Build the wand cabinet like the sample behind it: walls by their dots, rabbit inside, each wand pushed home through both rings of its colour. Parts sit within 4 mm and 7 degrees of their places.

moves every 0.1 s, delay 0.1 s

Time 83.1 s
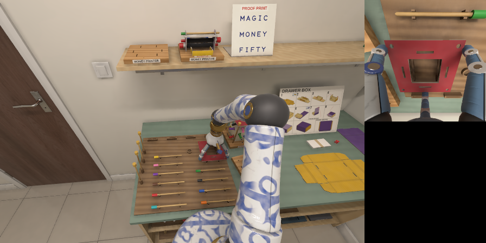C543 R540671378500600501409499541142t500414644i574543645m428541646e548553314 E498543

R523439484500496500500t500506502i493494503m505497502
R530441482499496500500
R538446481499496500500
R547457481499495500500
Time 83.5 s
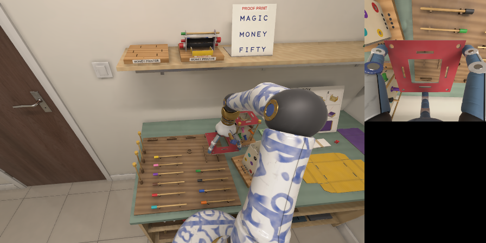C543 R551645371500600502407499536142t500414644i574543644m428541646e551542298 E498543

R555467480499495500500
R561482479499496500500
R563494477499496500500
R558503479500496499500
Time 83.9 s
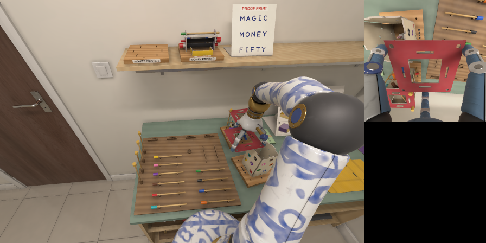C543 R575634362500600501404499529142t500414644i574543644m428541646e556539289 E498543

R550508482500497499500
R531512488
R514515494500499500500
R504511498
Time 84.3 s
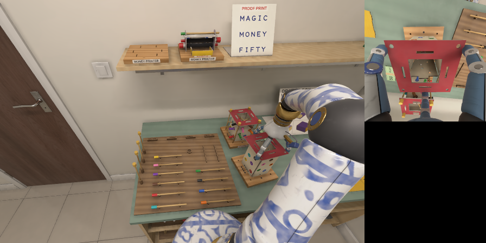C543 R593638356500600501403499526142t500414644i574543644m428541646e562541289 E498543

hold
R499500500500500499500
hold
hold
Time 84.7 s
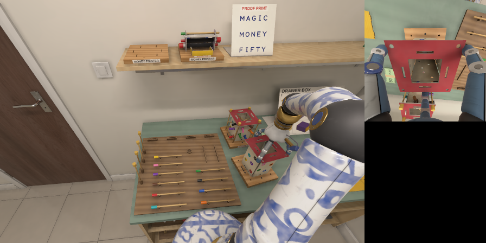C543 R593640356500600501403500525142t500414644i574543644m428541646e562541289 E498543

R500502501t500507503i494493504
R500504501
R500504500
R499503500
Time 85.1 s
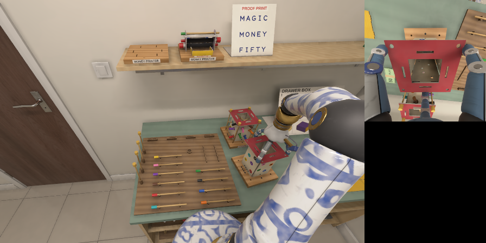C543 R593641356500600501403500525142t500414645i575542645m429541646e562541289 E498543

R499503500
R500503500
R500503500
R500503500
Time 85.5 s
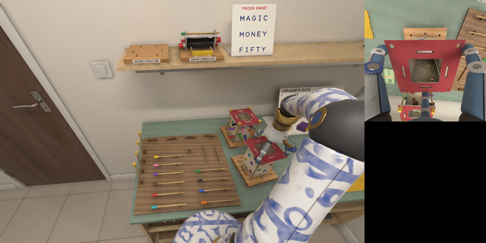C543 R593642356500600501403500525142t500414645i575542645m429541646e563542290 E498543

R500504500
R500504500i492494504m504497502
R500502500
hold
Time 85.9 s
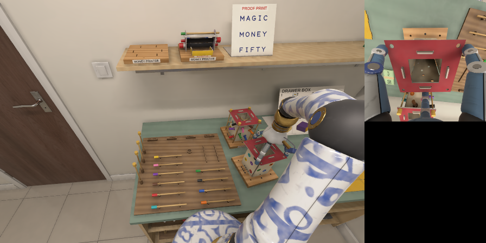C543 R593644356500600501403500525142t500414645i575542645m429541646e563542290 E498543

hold
Rt500504501i496497502m502499501
Rt500501500i500499500m501500500
Rt500499500i501500500m499500500
Rt500498499i501501499m499501499
Rt500498499i502501499m498501499
Rt500498498i502501498m497501498
Rt500494496i506503496m492504495
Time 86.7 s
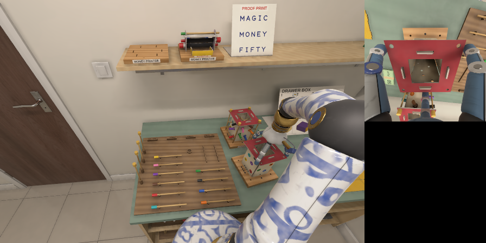C543 R593644356500600501403500525142t500412643i577544644m427543645e563542290 E498543

Rt500494496i505503496m492504495
Ri503502497
Rt500499499
Rm499501499
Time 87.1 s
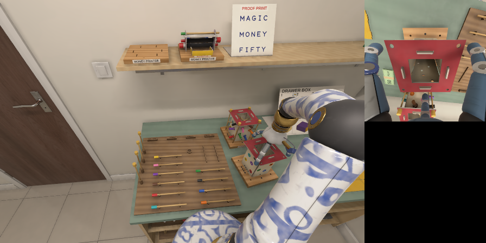C543 R593644356500600501403500525142t500405639i581546640m419547640e563542290 E498543

hold
R499496500t500507505i495498504m507496505
R498487499500499500500t500512508i490495507m511493507
R488481499500498500500t500512506i489494506m512493506
R470483497500496501500t500510503i488493504m511494503
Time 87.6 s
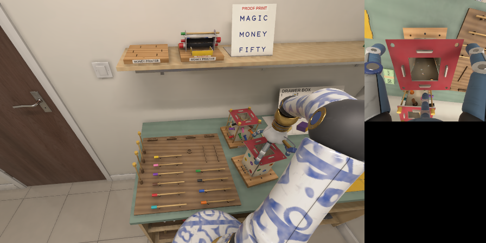C543 R592640356500600502403500524142t500414645i576544644m426543645e561540288 E498543

R453487496500494501500t500507501i490494502m509495501
R441490495500494501500i490495500m511494500
R435493493500494501500t500503500i489494500m510494500
R432496492501493501500t500505500i490494500m510494500
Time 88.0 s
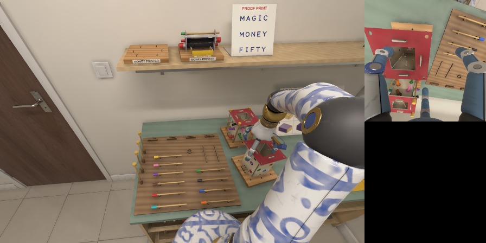C543 R571635354499600502401499516130t500423647i562536647m439535647e550535282 E498543

R434498491501493501500t500510500i489494500m511494500
R434500491500493502500t500510500i489494500m511494500
R433500491500492502500t500510500i490494500m511494500
R433500491501492502500t500509500i490494500m510494500
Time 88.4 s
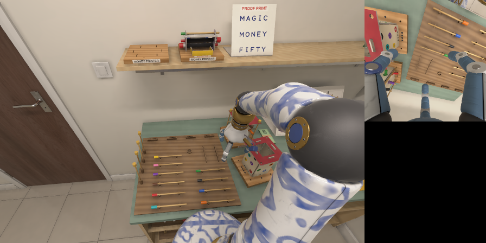C543 R542635350498600503400498506102t500434647i549528646m452528647e540532276 E498543

R433501490501492501500t500509500i490494500m510494500
R432501490501492501500t500509500i490494500m510494500
R434500491500492502500t500510500i490494500m510494500
R433500491500492502500t500510500i490494500m510494500
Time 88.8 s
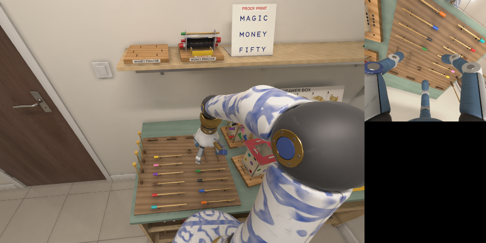C543 R513635346497600505400498494077t500445647i537522647m464521647e535532276 E498543

R433501492501492502500t500510500i491494500m505497500
R433500492501493502500t500512500i496497500m504498500
R433500491501493502500t500512500i496498500m503498500
R433500491501493501500t500513500e487510527
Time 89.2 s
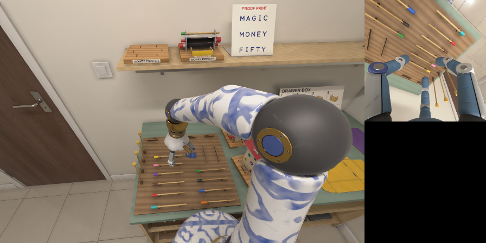C543 R484635341495600505402496483055t500459647i528516647m471517647e530534283 E498543

R434499491501493501500t500502499i495497499m505497499e483513529
R434499491501493502500t500502500i499500500m501500500
R443501492501494502500t500502500i499499500m501499500
R460505495501495501500t500507499i496498499m505498499
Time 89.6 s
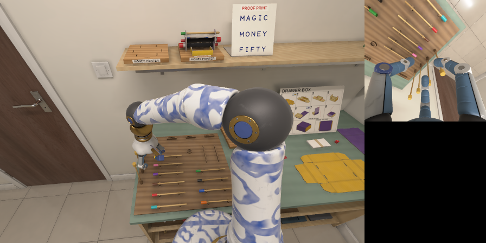C543 R456634337494600505404496473046t500466647i525514646m475515646e521540295 E498543

R477506498501497501500t500503500i501501500m499500500
R491504499
hold
hold
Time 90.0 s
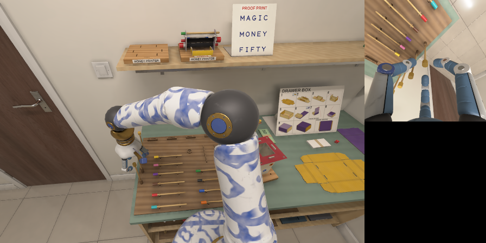C543 R447637336494600506405496469043t500470647i525515646m475514646e518542298 E498543

hold
hold
R499509501t500503500i499499500m501500500
R499517502t500505500i497498500m504498500
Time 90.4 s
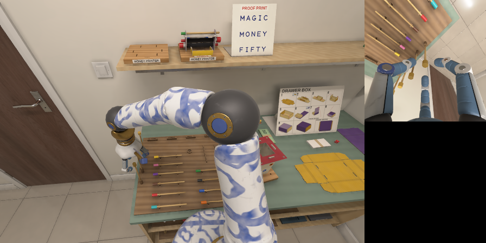C543 R447637336493600506405495469044t500470647i526515646m474515646e517543298 E498543

R499513501t500505500
R500504500t500505500i497498500m504498500
Rt500505500i497498500m504498500
Rt500505500i497498500m504498500
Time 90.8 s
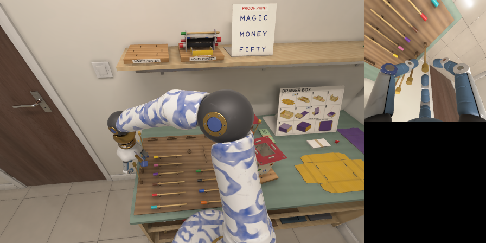C543 R447641336493600506405495469034t500476647i523513646m478513646e517544300 E498543

Rt500505500i497498500m504498500
Rt500505500i497498500m504498500
Rt500505500i496498500m504498500
Rt500505500m504498500
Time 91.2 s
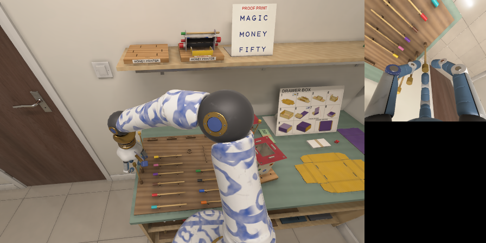C543 R447641336493600506405495469024t500483647i519511646m482510646e517544300 E498543

Rt500505500i496498500m504498500
Rt500505500i496498500m504498500
Rt500505500i496498500m504498500
Rt500505500i496498500m504497500
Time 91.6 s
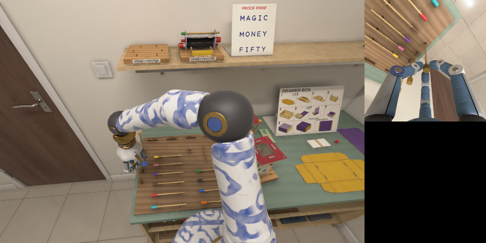C543 R447641336493600506405495469014t500489647i515509646m487508647e517544300 E498543

Rt500501500i500499500m501499500
Rt500508496i491494495m509494495
Rt500514491i482489489m518490488
Rt500519488i476487484m524487483
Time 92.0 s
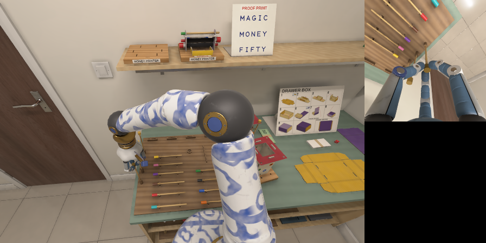C543 R447641336493600506405495469010t500491647i514508646m488507647e517544300 E498543

hold
Rm522488484
Rt500516490i478487485
hold
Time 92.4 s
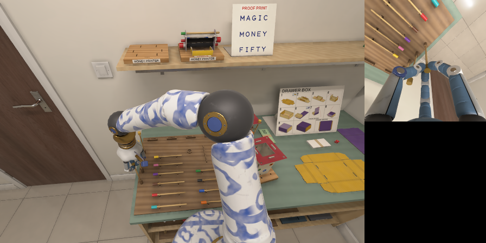C543 R447641336493600506405495469008t500492646i513508646m489506646e517544300 E498543

hold
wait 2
R500498500
hold
Rm523490485
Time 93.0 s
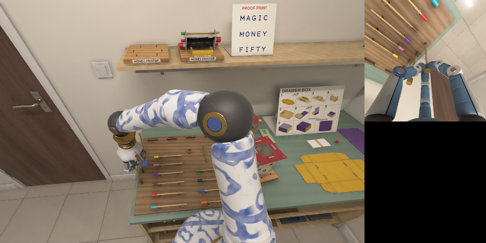C543 R447641336493600506405495469008t500492646i513508646m489506646e517544299 E498543

hold
hold
R500487500
R501474500
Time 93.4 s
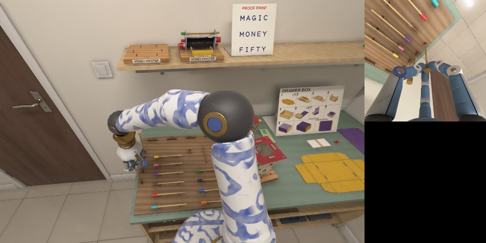C543 R447641336493600506405495469008t500492646i513508646m489506646e517543299 E498543

R506469501
R515472504
R532476509
R548479512
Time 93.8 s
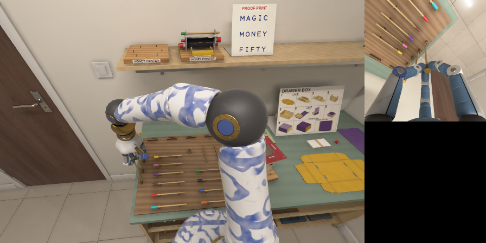C543 R451628338493600506405495469008t500492646i513508646m489506646e523538292 E498543

R558481514500501500500
R561482515
R562482516
R562482516500501499500
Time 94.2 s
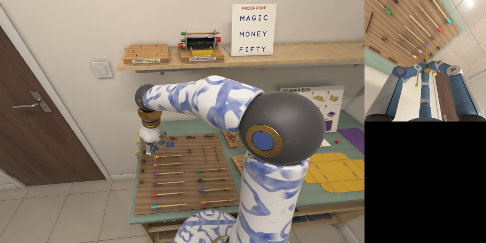C543 R476620344492599507405495470008t500492646i513508646m489506646e532533279 E498543

R563482516
R562483516499501499500
R563483516499501499500
R564483516500501499500
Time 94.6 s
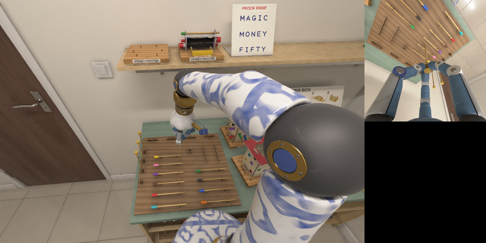C543 R503612351493600507404495471008t500492646i513508646m489506646e535531272 E498543

R562483515500501499500
R562483516500501499500
R562483516500501499500i477487484m523491484
R563483516500501499500
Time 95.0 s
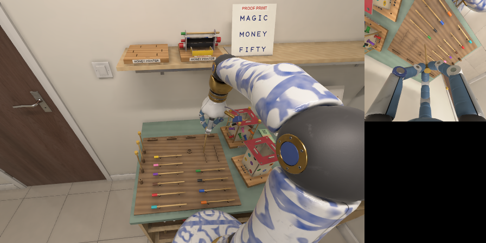C543 R530605358493599507404495472008t500492646i513508646m489506646e539532274 E498543

R562483516500501499500
R562484516500502499500
R562486516
R564487516e530512522
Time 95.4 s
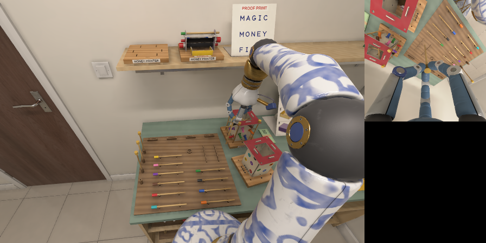C543 R557597365493600507403495474008t500492646i513508646m489507645e548535282 E498543

R564490514
R564494513500501500500
R562498512
R558503510501501499500
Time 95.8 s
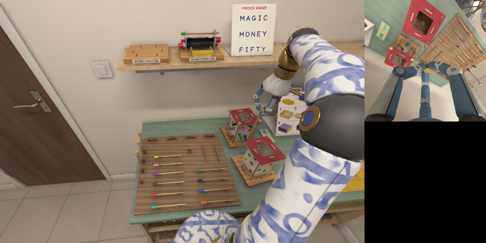C543 R585594371493600507403495475008t500492646i513508646m489507645e562543293 E498543

R542508506501501499500
R524510504
R510507502
hold
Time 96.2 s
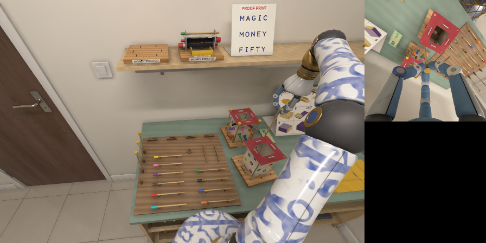C543 R600597373494600507403496476008t500492646i513508646m489507645e568548297 E498543

hold
hold
hold
hold
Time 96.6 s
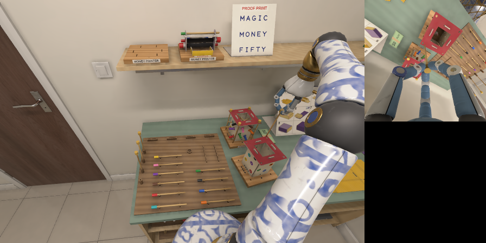C543 R601597373494600507403496476008t500492646i513508646m489507645e568548297 E498543

R502503503
R505506506
R505506505t500515491m524491485
R502505502
R500504500
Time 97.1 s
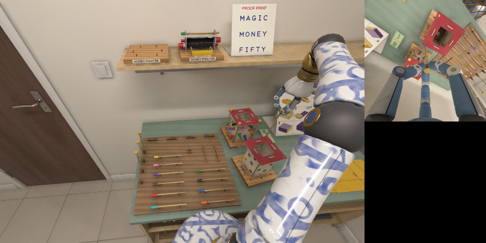C543 R602599375494600507403496476008t500492646i513508646m489507645e569550299 E498543

R500504500
hold
hold
hold
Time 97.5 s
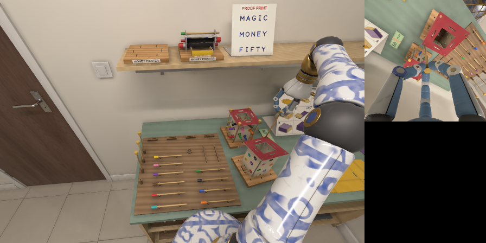C543 R602601375494600507403496476008t500492646i513508646m489507645e569549299 E498543

hold
Ri476488483
R500499500
R500497500
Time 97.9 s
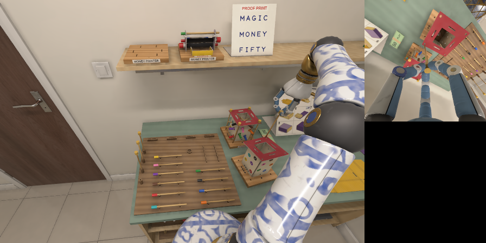C543 R602601375494600507403496476008t500492646i513508646m489507645e569549299 E498543

R500496500
R500495500
R500495500
R498495499
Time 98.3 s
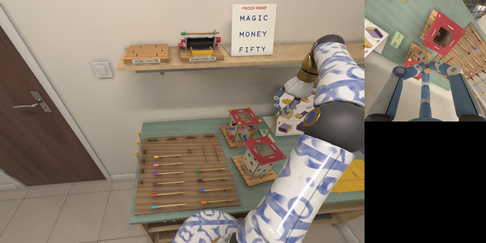C543 R602599375494600507403496476008t500492646i513508646m489507645e569550299 E498543

R498496498
R498497498
hold
hold
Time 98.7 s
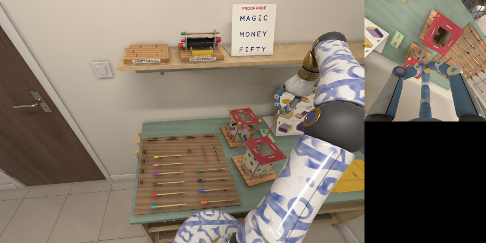C543 R602597374494600507403496476008t500492646i513508646m489507645e569549298 E498543

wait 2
R502503501
R503507503t501514492m524492485
R502507502
R500504501
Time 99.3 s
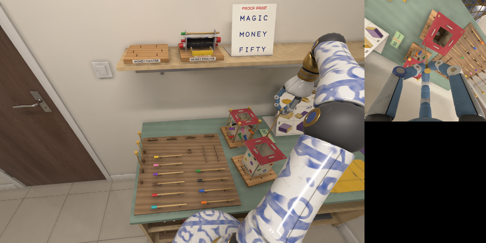C543 R602599375494600507403496476008t500492646i513508646m489507645e569550299 E498543

R500502500
R500503500
hold
hold
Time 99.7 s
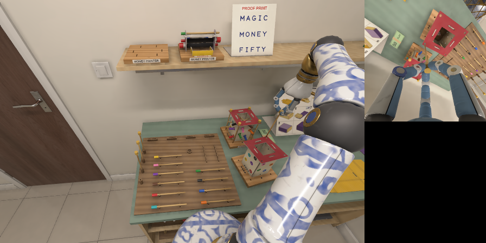C543 R602601375494600507403496476008t500492646i513508646m489507645e570550299 E498543

R500500500
hold
hold
hold
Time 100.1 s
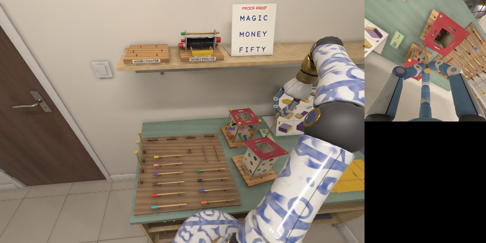C543 R602601375494600507403496476008t500492646i513508646m489507645e570550299 E498543

hold
R500501500
hold
hold
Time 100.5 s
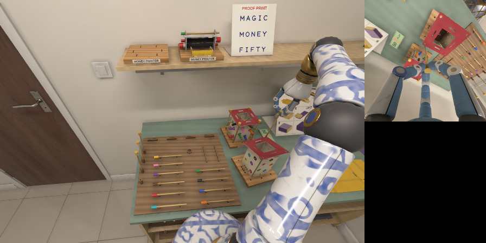C543 R602601375494600507403496476008t500492646i513508646m489507645e570550299 E498543

hold
R500498500
R500496500
R500495500
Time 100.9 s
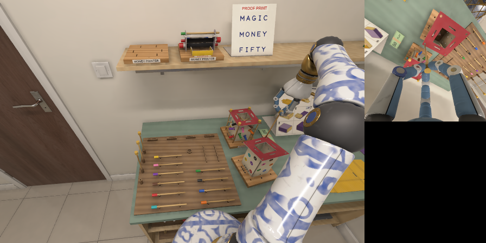C543 R602600375494600508403496476008t500492646i513508646m489507645e570550299 E498543

R500495500
R498495498t501513492i475488482
R497495497
hold
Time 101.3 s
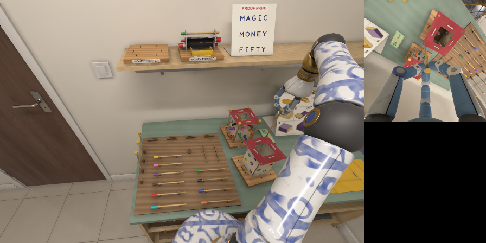C543 R602598375494600508403496476008t500492645i513508645m489507645e569549298 E498543

R499499499
hold
hold
R503503501
R506507501
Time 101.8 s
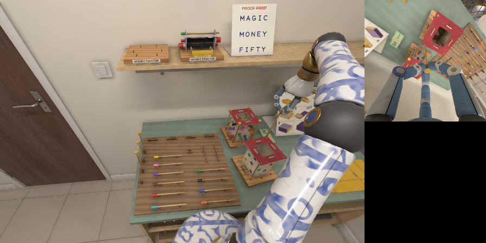C543 R602598374494600507403496476008t500492645i513508645m489507645e569549298 E498543

R505506501
R501504500
R500503500
R500503500
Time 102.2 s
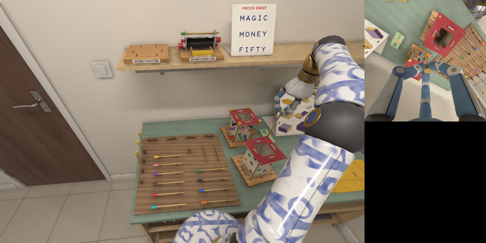C543 R603600375494600507403496476008t500492645i513508645m489507645e570550299 E498543

hold
hold
hold
R501507504498500501500
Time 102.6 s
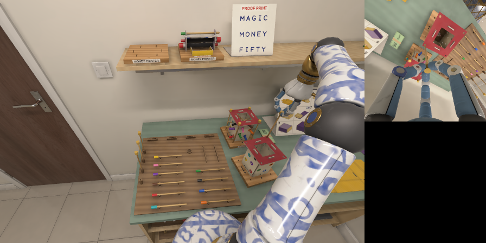C543 R603601375494600507403496476008t500492645i513508645m489507645e570549299 E498543

R503515507496500501500
R502526506496500501500
R500533502t501513493
R500539499
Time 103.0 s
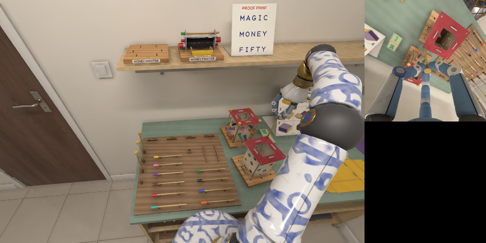C543 R604611377493600503403494476008t500492645i513508645m489507645e572553302 E498543

R500542500
R500543500
R500542500
R500536499
